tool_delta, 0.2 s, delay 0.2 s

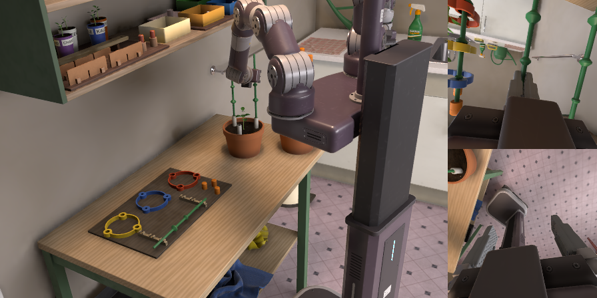R 533 575 1682, 0 100 0, 99 0 15, 94. L 86 645 1808, 32 39 86, -94 0 35, 6. Base. Camera 977, -3 47 88, 100 6 0

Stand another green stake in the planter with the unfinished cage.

R502500500500500500500 L528499513500502499494 B500500500
